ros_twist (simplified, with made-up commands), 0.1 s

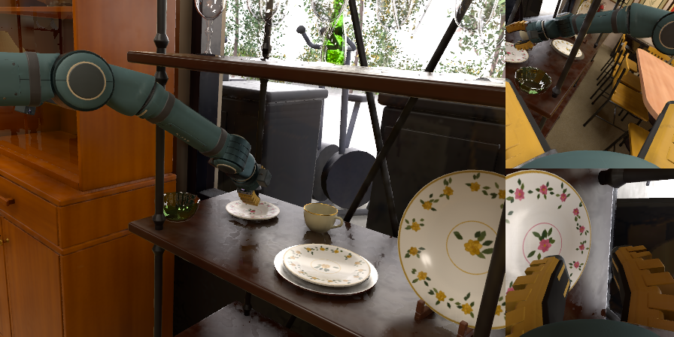R 864 -181 72, 71 35 -61, 55 28 79, 38. L 481 137 267, 40 -91 -7, -87 -40 29, 87. Camera 168 -971 412, 63 73 -26, 77 -64 7

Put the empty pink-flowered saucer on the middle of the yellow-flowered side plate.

right_twist: {linear: {x: -0.002, y: 0.004, z: -0.065}, angular: {x: 0.00, y: 0.00, z: 0.00}}
right_gripper: {position: 0.036}
left_twist: {linear: {x: 0.000, y: 0.000, z: 0.000}, angular: {x: 0.00, y: 0.00, z: 0.00}}
left_gripper: {position: 0.087}
